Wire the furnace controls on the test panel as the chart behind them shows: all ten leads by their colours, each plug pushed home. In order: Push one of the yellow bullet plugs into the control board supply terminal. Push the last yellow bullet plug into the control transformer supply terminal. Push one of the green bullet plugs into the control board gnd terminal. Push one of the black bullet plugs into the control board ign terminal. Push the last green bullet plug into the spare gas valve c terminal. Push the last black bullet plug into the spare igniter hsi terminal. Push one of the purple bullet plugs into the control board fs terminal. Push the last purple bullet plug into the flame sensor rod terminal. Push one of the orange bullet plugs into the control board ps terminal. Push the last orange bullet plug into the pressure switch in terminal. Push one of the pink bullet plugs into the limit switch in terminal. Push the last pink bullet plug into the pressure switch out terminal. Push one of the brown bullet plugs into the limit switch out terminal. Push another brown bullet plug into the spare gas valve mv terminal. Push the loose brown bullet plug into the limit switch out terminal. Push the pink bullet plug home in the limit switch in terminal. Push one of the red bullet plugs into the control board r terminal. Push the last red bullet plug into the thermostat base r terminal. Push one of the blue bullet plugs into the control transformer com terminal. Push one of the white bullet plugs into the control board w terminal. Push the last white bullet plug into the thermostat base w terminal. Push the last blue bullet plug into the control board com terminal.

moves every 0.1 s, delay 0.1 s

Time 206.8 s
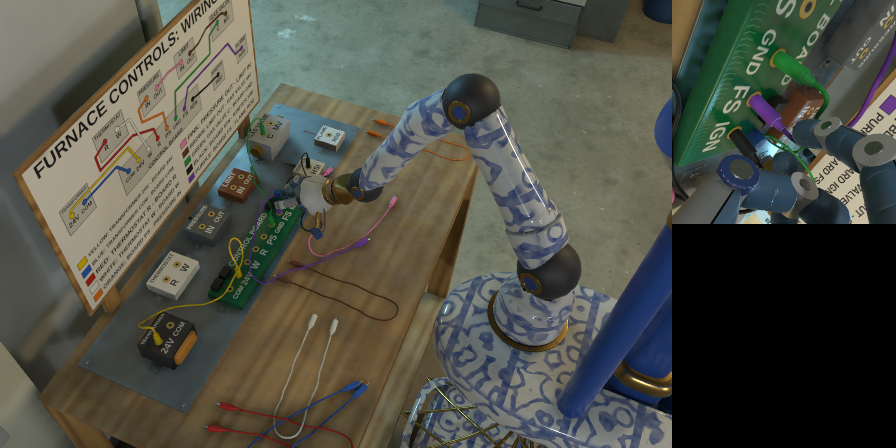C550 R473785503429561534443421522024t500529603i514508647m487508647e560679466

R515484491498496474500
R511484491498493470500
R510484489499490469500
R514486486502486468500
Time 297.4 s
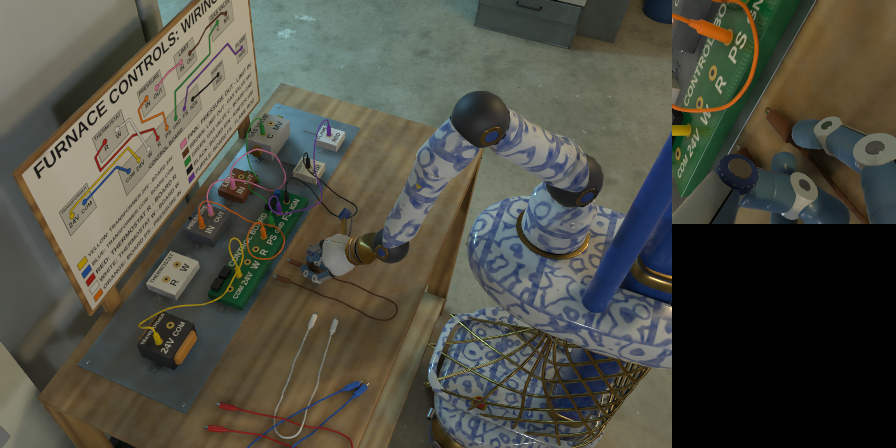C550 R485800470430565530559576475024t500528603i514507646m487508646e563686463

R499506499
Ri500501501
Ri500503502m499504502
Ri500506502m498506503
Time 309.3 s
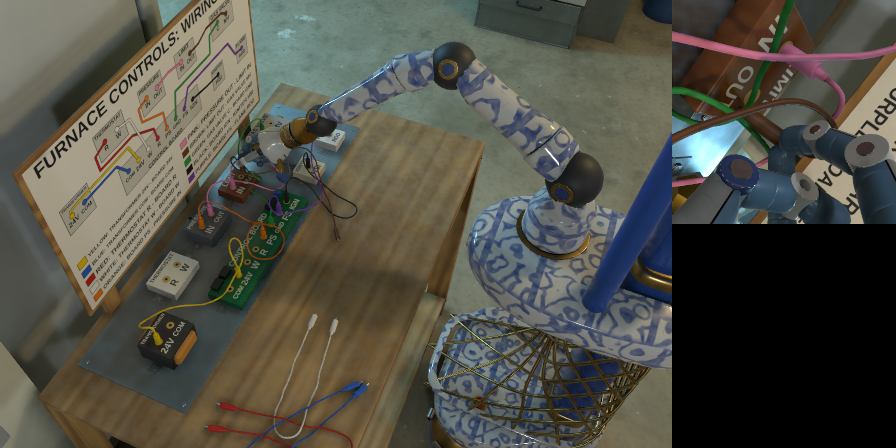C550 R443788538420560507441420510012t500528602i507502642m494502642e562707527

Rm513495491
Rt500500499i487494491
hold
hold
R502497499
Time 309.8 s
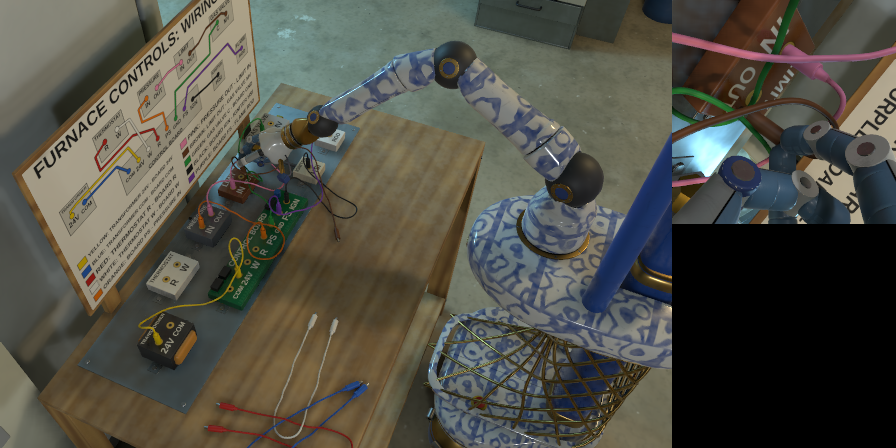C550 R444788538420559507441420510012t500528602i507502643m494502642e562707528

R503490498
R503487498
R503487498
R501492498
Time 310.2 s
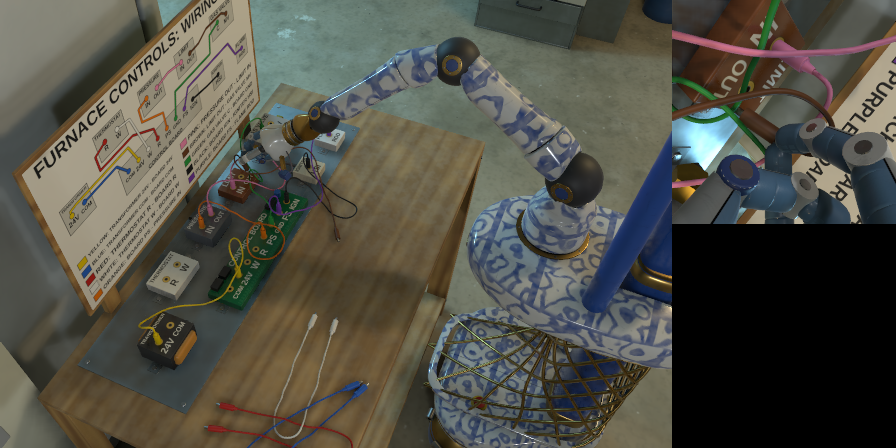C550 R445784537420560507441420510012t500528602i507499642m494499641e563703526

R501497499
hold
hold
R503493500
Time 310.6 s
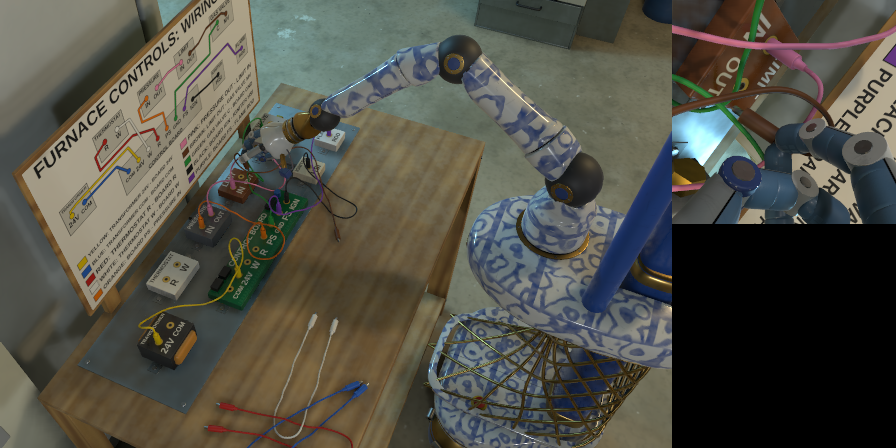C550 R445783537420560507441420510012t500528602i507498641m494499641e564701526

R507488500
R506491500
R502497499
hold
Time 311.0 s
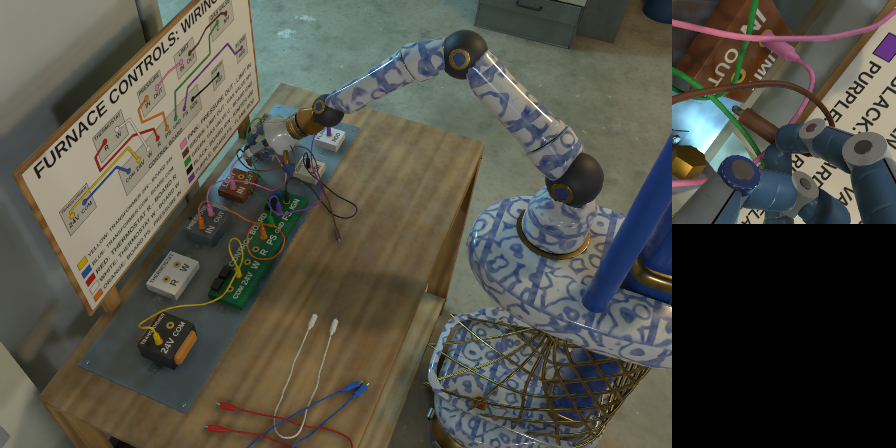C550 R447779537420560507441420510012t500528602i507498641m494499641e566698525

hold
hold
R494496505
R488493509
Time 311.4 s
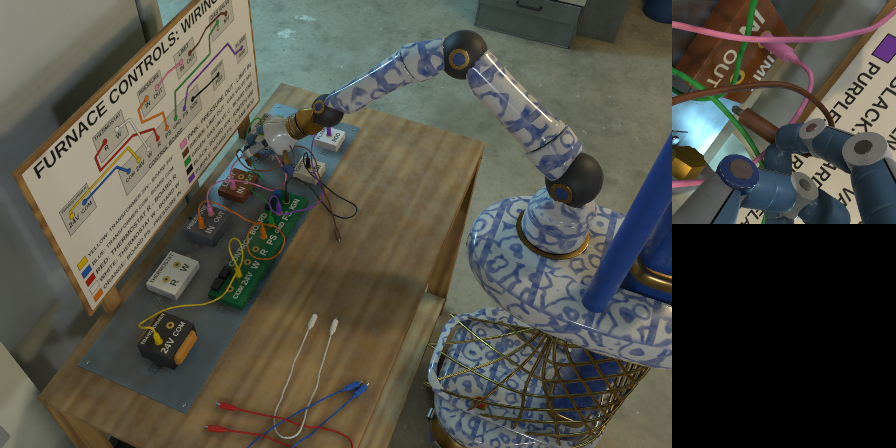C550 R447779537420560507441420510012t500528602i507498641m494499641e566698525

R491495506
R497498502
hold
hold
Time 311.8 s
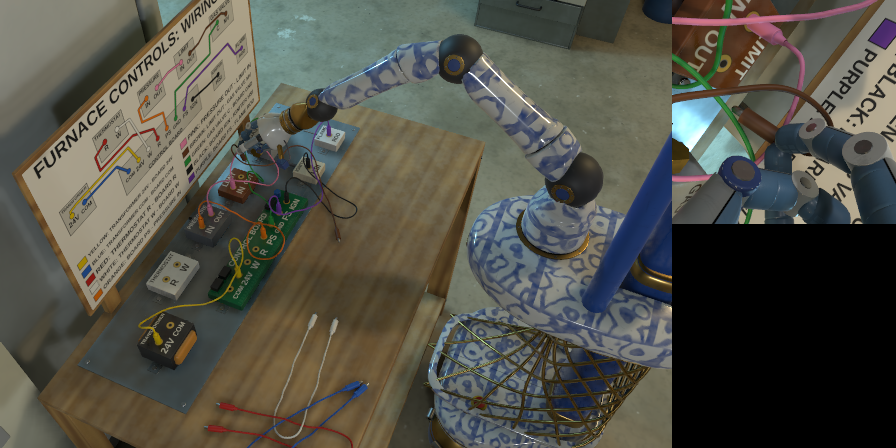C550 R444777539420560507441420510012t500528602i507498641m494499641e563699523

R498505498
R495510495501500500500
R492515493
R492517493501500500500
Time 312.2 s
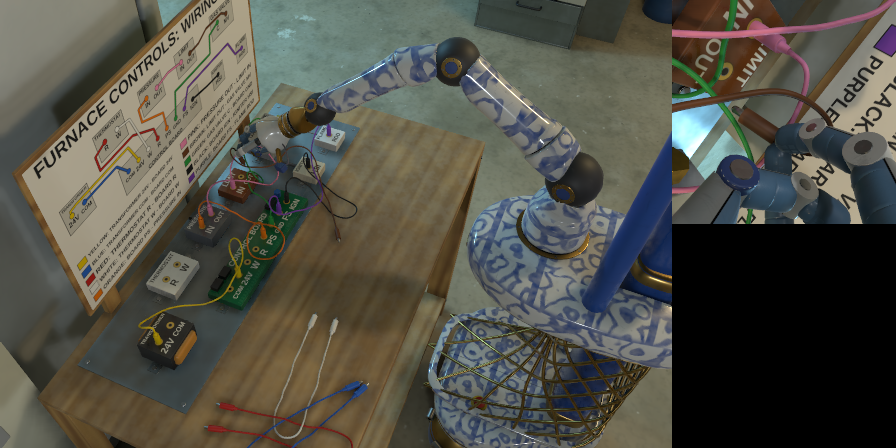C550 R442780538420560507440420509012t500528602i507498641m494499641e562701523

R493515494501500500500
R495511495501500500500
R498509497
R500508500
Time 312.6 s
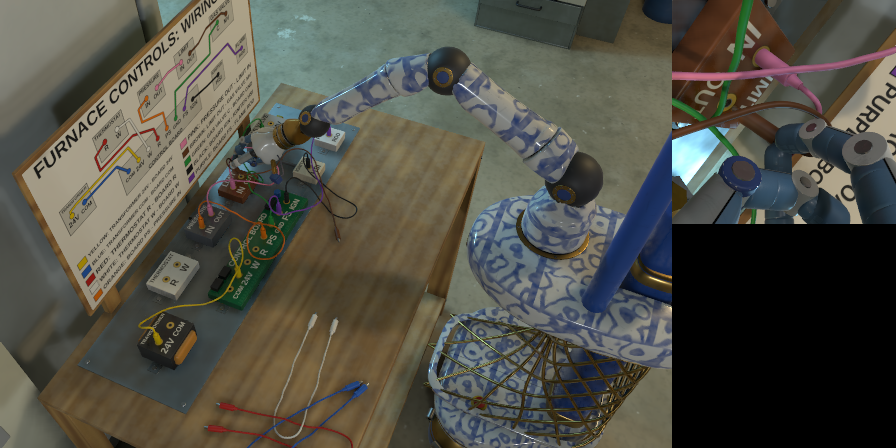C550 R440786536421560508440420508012t500528602i507498641m494499641e558706521

R499505502
R498503502
R497503503
R497503504
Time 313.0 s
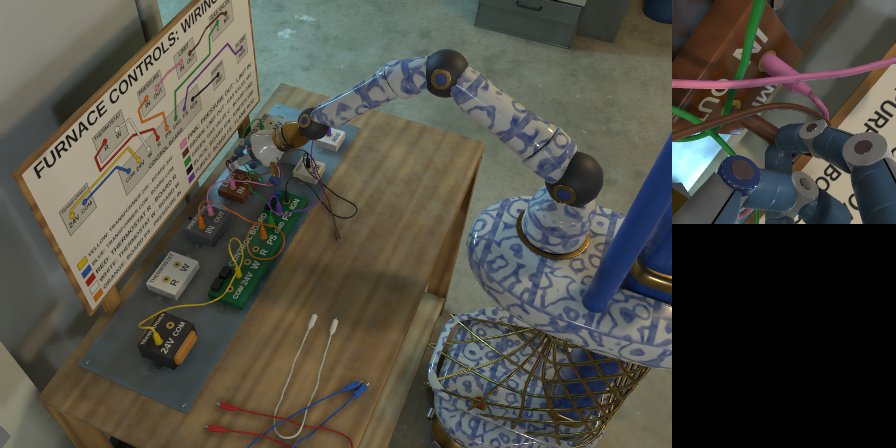C550 R439788536420560508440420508012t500528602i507499641m494499641e558707522

R499503502
R502503499
R503503499
R502503499
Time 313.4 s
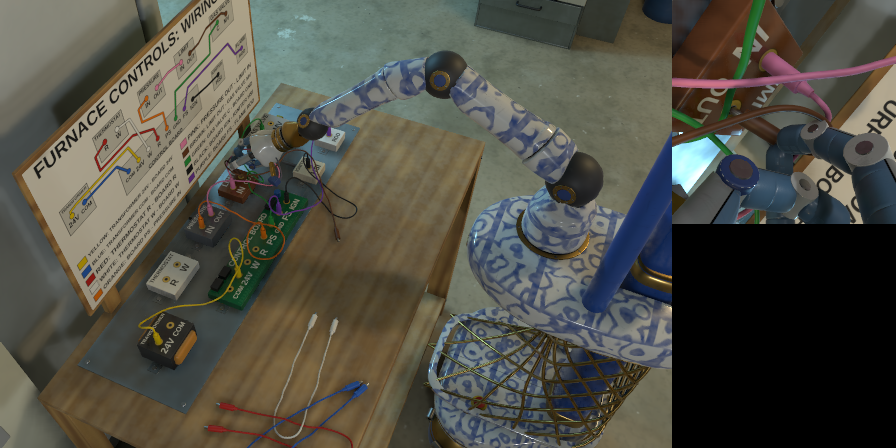C550 R439788536420560508441420508012t500528602i507500642m494500642e557708522

hold
hold
R505503500
R508503499
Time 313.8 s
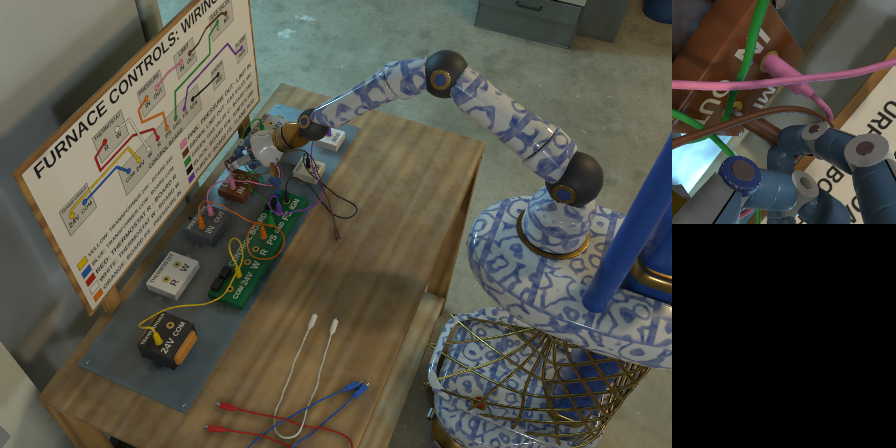C550 R439788536420560508441420508012t500528602i507501642m494501642e557708522

R509504499
R509505499
R508510500
R507514500
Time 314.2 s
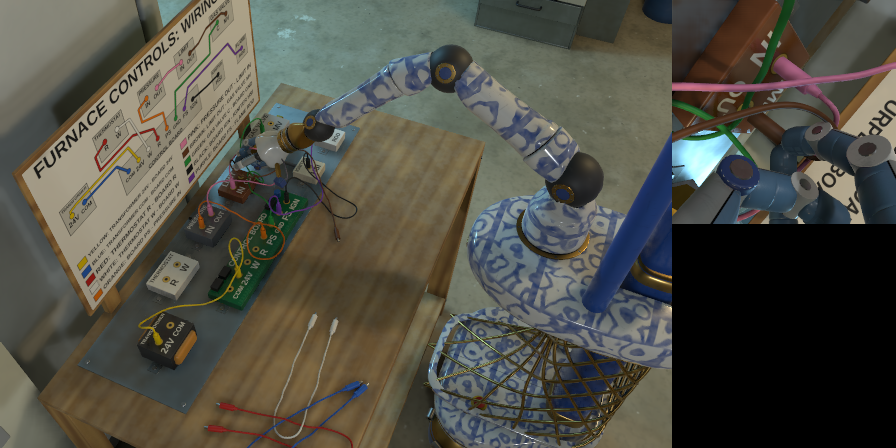C550 R442788536420559508441420508013t500528602i507503643m494503642e560707525

R508515499
R507515497t500500501
R503512498t500500499
R499510500
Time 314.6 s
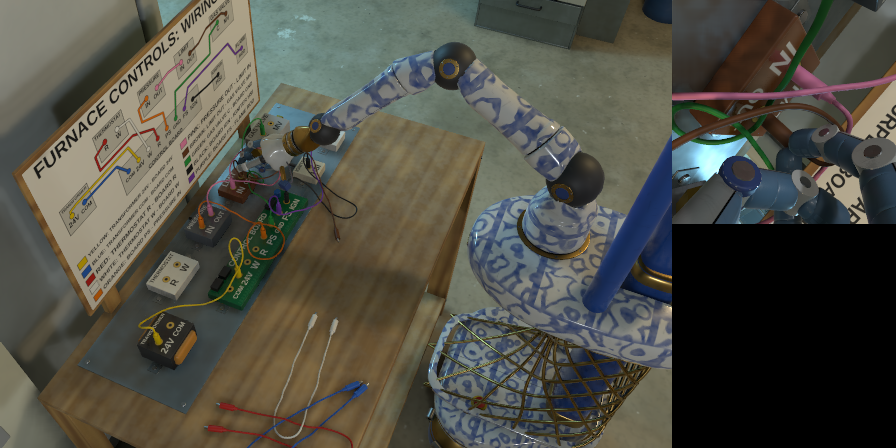C550 R445791535420559509442419508017t500528602i508507643m493507644e562708528

R496503502
R496500502
R496498501i485493491m513494491
R497496501
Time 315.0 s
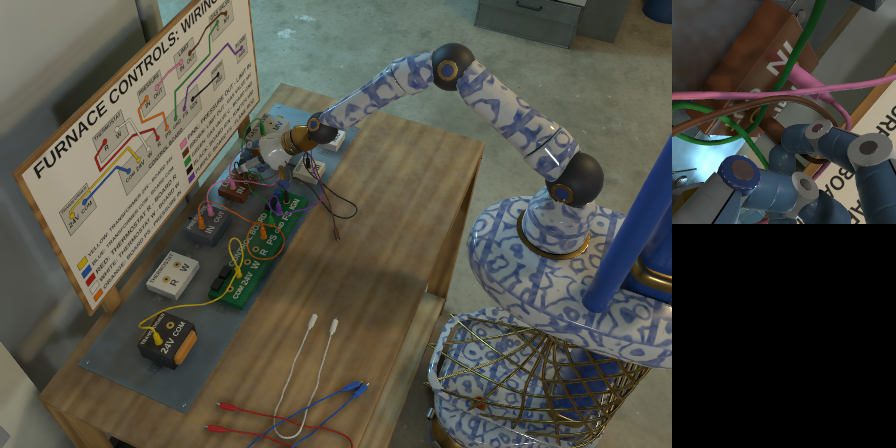C550 R444790536420560508441420508013t500528601i508501642m494501642e561707527

hold
hold
hold
R501502501
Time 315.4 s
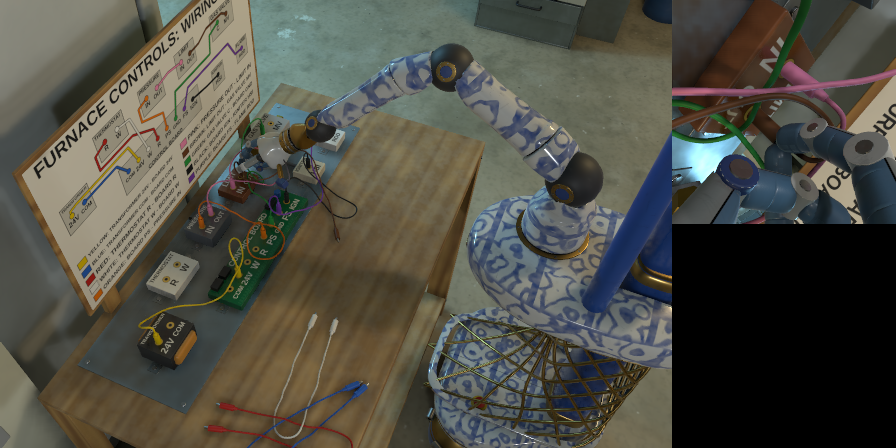C550 R443789536420560508440420508013t500528601i508499642m493499641e560706525

R501506501
R501509501
R501511501
R500512502
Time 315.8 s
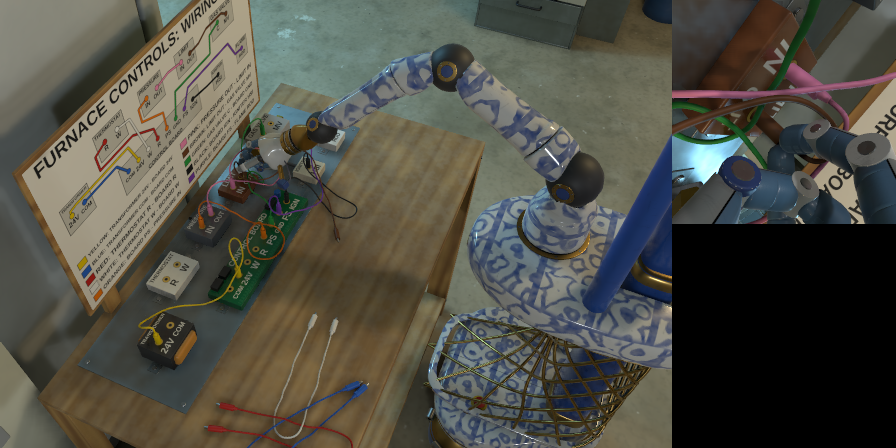C550 R444790536420559508441420508013t500528601i508502642m493502642e561707526

R498511503
R497511503t500500501
R496510503
R498510502
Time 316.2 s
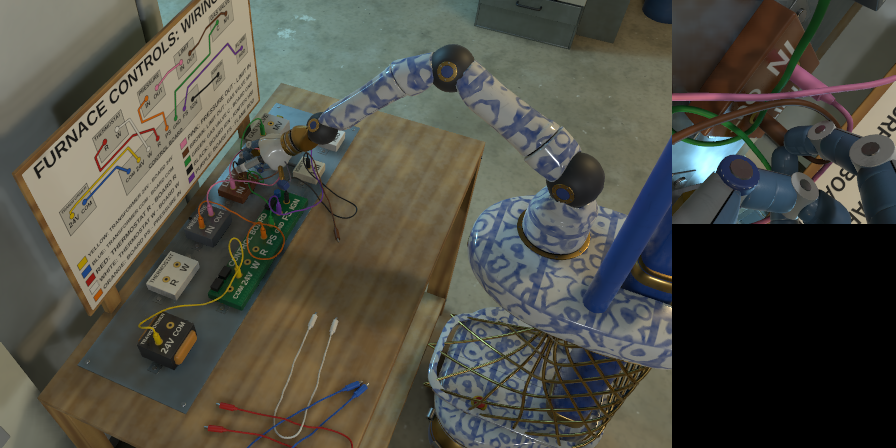C550 R443790536420559508441419508015t500528601i508504642m493504642e561708527

R499509501t500500501
R499505501
R498501501t500500499
R498498501
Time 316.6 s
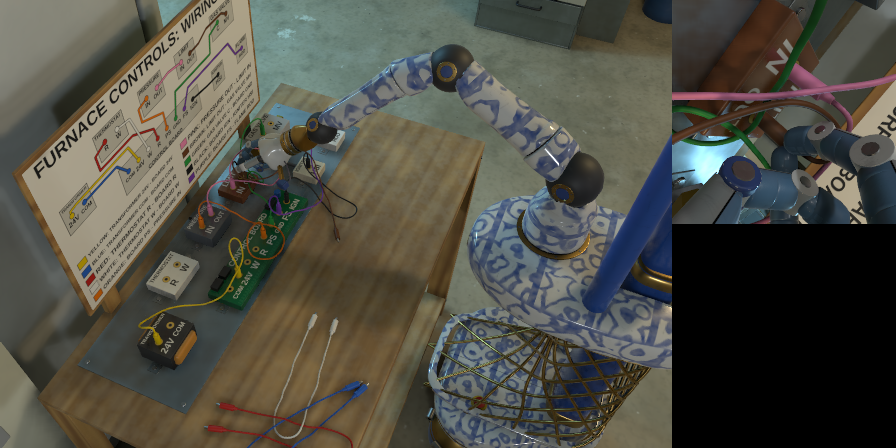C550 R443790536420559508441420508014t500528602i508504642m493503642e561708527

R498496501
hold
Rm513499492
R500499500t500500501
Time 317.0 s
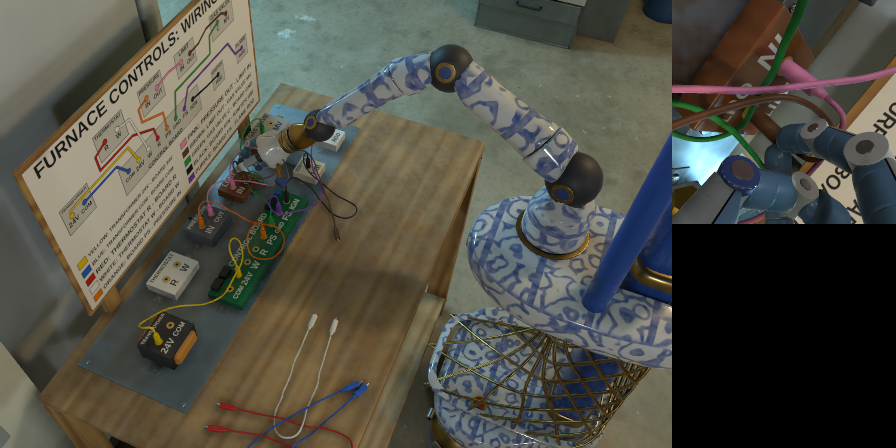C550 R442789536420560508440420508013t500528601i508499641m493499641e560707525

Ri486499493
hold
R501503500t500500501
R502506500
R502509501
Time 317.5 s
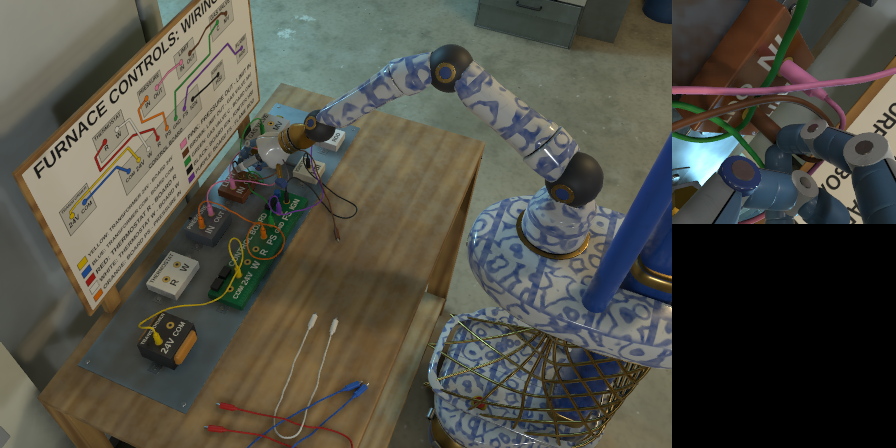C550 R443789536420560508441420508012t500528602i507500642m493500642e560707525

R501511501
R500512501t500500498
R498512502t500500499i487494492m513494491
R497512503i486494492m513494491
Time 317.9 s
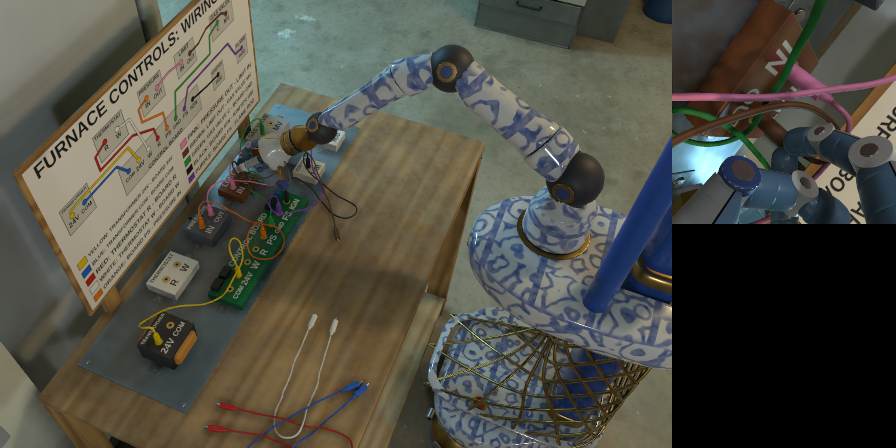C550 R443790536420559508441419508015t500528602i507505643m493505643e561708527

R497511504t500500501i486493492
R498510502m513494491
R499508500
R499504499
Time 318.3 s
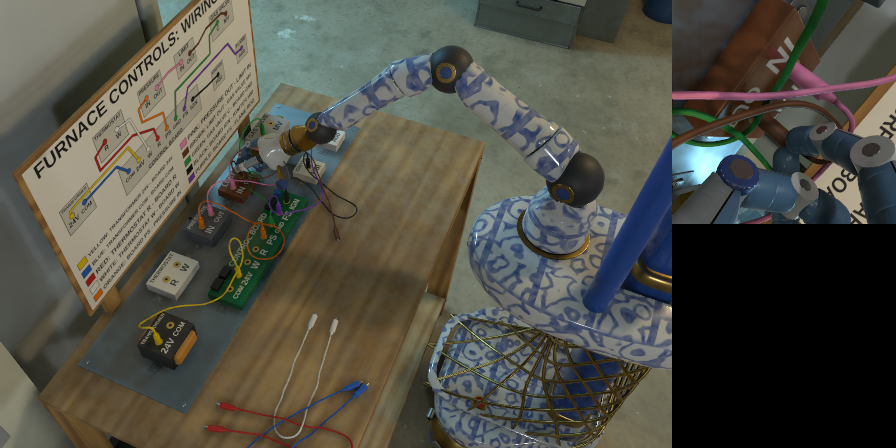C550 R443791536420559508442419508015t500528602i508506643m494505642e560709527

R499500500
R498497500
R498495500
hold
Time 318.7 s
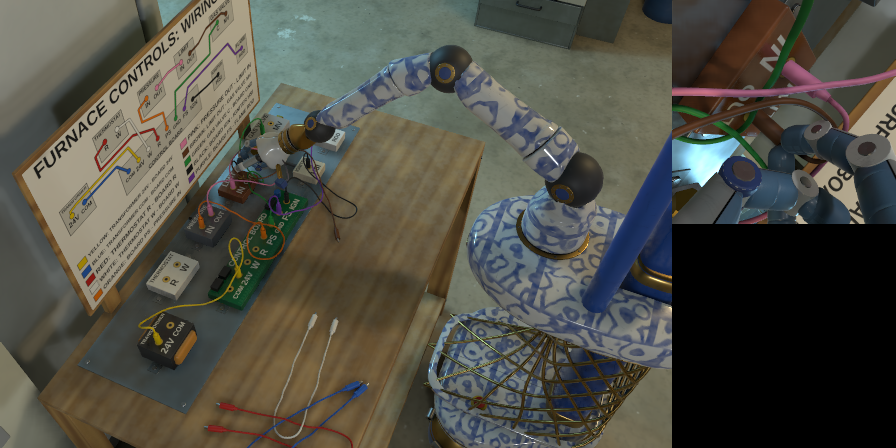C550 R442790536420560508441420508013t500528602i508501642m493501641e560707526

Rt500500499m513499492
Ri487499493
Rt500500501
Rt500500501
R502503500
R503506500
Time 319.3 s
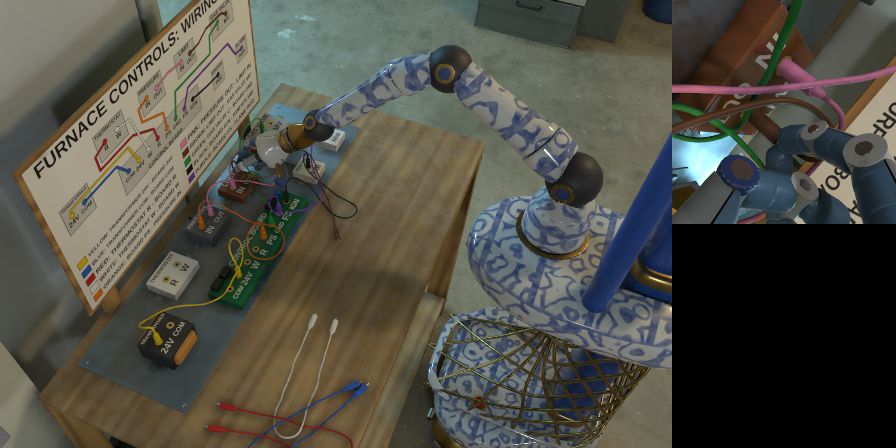C550 R442789536420560508440420508013t500529602i507500642m493500641e560707525

R503509500
R503511500
R503512500t500500498e502508508
R503513499i487493492m513493491
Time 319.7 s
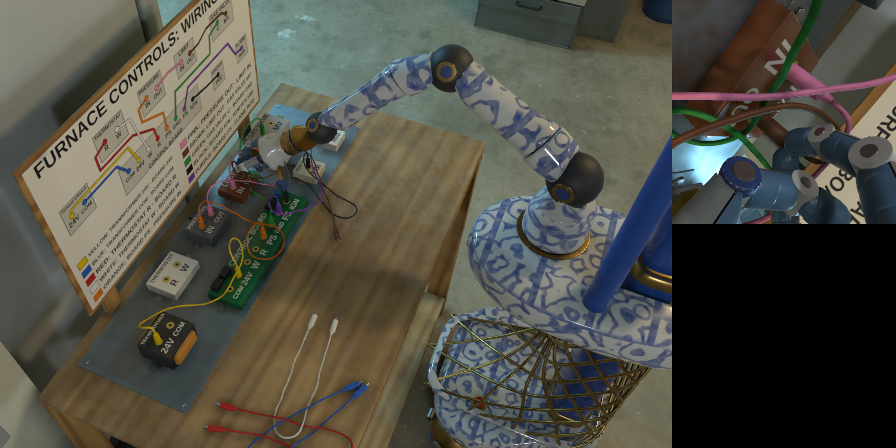C550 R443790536420559508441419508016t500528602i507506643m493506642e560708527

R503511499t500500499i487492492m513493491
R503510498t500500501
R500508500
R497506502m513490490
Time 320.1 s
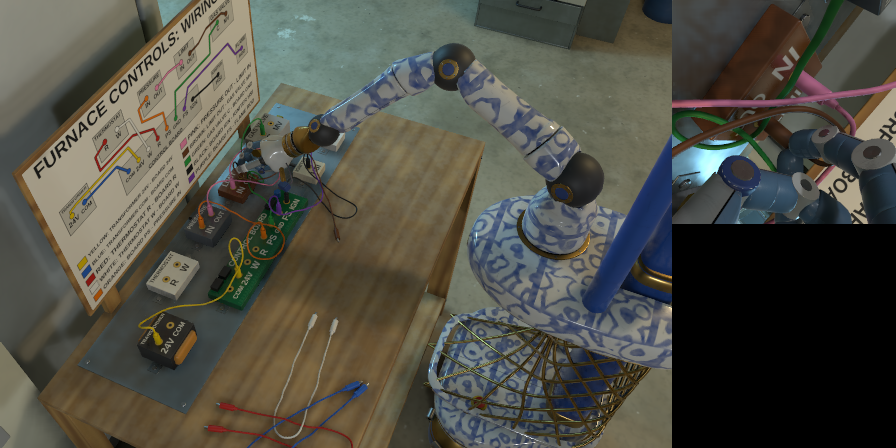C550 R444791535420559508442419508018t500529601i507509644m493509643e562709529

R495503503
R495500503
R496497502
R497496502
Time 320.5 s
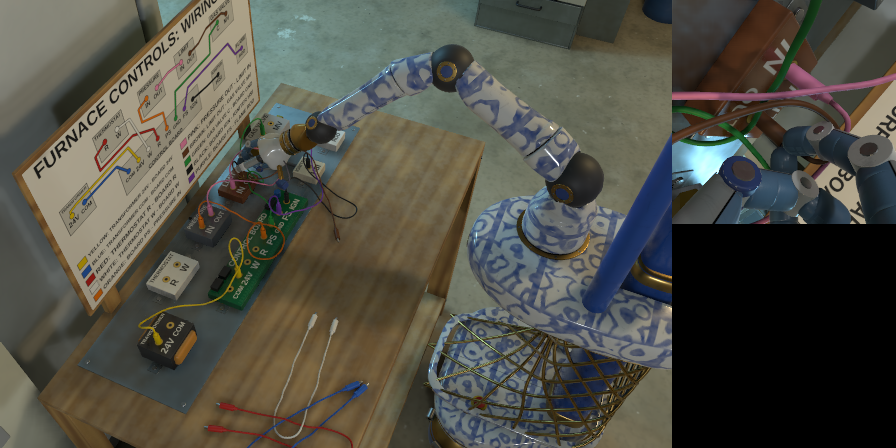C550 R443790536420560508441420508013t500528602i507503642m493503641e561708527

R498497502
hold
hold
hold
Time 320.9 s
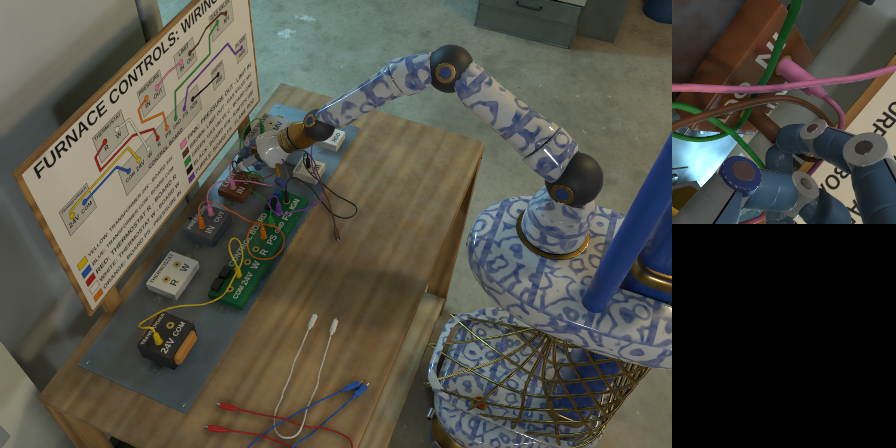C550 R442789536420560508440420508013t500529602i507499642m493500641e560707525

R501503500
R502506500
R502510501
R501512501
R500513502
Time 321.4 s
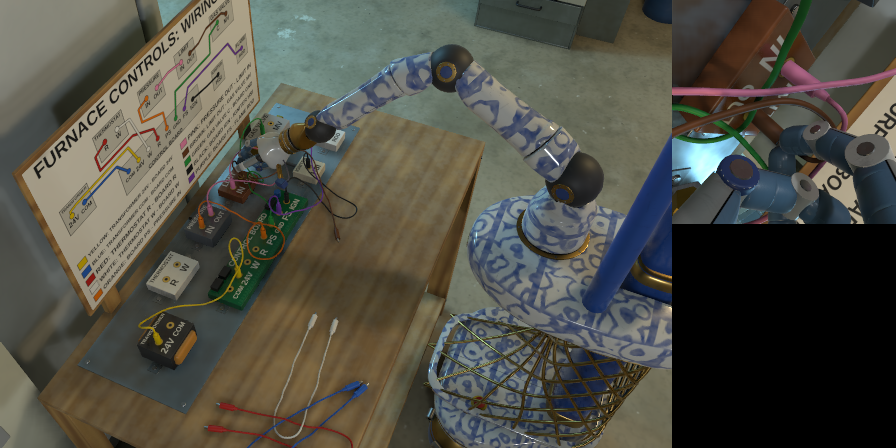C550 R443790536420560508441420508013t500529602i507502642m493503641e561708527

R498514503
R496513504
hold
R498509501
